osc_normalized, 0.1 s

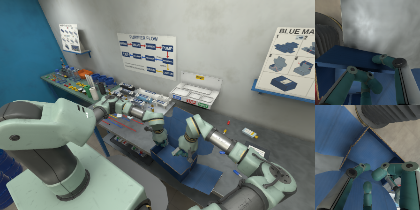R 432 -68 129, -2 21 -98, 2 98 21, 9, tips 0 0 147, 16 9 108, -16 9 108. L 473 97 56, 15 1 -99, 80 59 13, 17, tips 0 22 141, -20 7 92, 1 -7 141. Base. Camera 22 -254 784, 63 50 -59, 57 -82 -8

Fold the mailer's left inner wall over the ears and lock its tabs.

[0.000, 0.000, 0.000, 0.000, 0.000, 0.000, 0.87, 0.000, 0.000, 0.000, 0.000, 0.000, 0.000, 0.000, 0.000, 0.000, 0.000, 0.000, 0.000, 0.000, 0.000, 0.000, 0.98, 0.000, 0.000, 0.000, 0.000, 0.000, 0.000, 0.000, 0.000, 0.000, 0.000, 0.000, 0.000]
